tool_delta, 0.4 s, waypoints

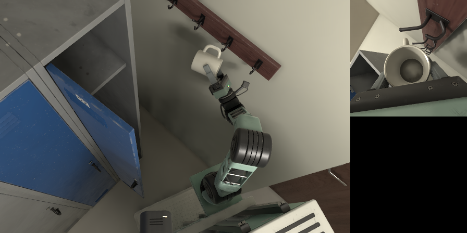R 214 969 558, -54 -46 70, 39 60 70, 79. Camera 2594, 8 94 34, 100 -8 0

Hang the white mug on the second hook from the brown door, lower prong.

R505532486501501499490
